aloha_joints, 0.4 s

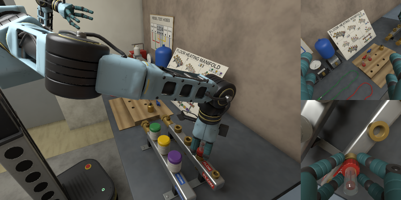R joints 19 88 -40 69 96 -70 -38, 358 -635 106, 0 1 -100, 96 29 0, 17, tips 18 -16 131, 19 16 131, -19 17 131, -19 -17 131. L joints 25 40 14 143 -93 89 -102, 398 154 449, 54 -72 -44, -84 -49 -24, 112, tips 19 66 131, 19 -66 131, -19 -66 131, -19 66 131. Torso joints 765. Base. Camera 24 -773 514, 56 63 -54, 73 -68 -4
[0.442, 0.695, 0.251, 2.487, -1.631, 1.551, -1.785, 1.00, 0.019, 0.066, 0.131, 0.019, -0.066, 0.131, -0.019, -0.066, 0.131, -0.019, 0.066, 0.131, 0.328, 1.533, -0.689, 1.207, 1.676, -1.227, -0.663, 0.15, 0.018, -0.016, 0.131, 0.019, 0.016, 0.131, -0.019, 0.017, 0.131, -0.019, -0.017, 0.131, 0.765, 0.000, 0.000, 0.000]

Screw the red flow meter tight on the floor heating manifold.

[0.442, 0.695, 0.251, 2.487, -1.631, 1.551, -1.785, 1.00, 0.019, 0.066, 0.131, 0.019, -0.066, 0.131, -0.019, -0.066, 0.131, -0.019, 0.066, 0.131, 0.312, 1.539, -0.680, 1.213, 1.683, -1.218, -1.671, 0.15, 0.018, -0.017, 0.131, 0.019, 0.017, 0.131, -0.019, 0.017, 0.131, -0.019, -0.017, 0.131, 0.765, 0.000, 0.000, 0.000]
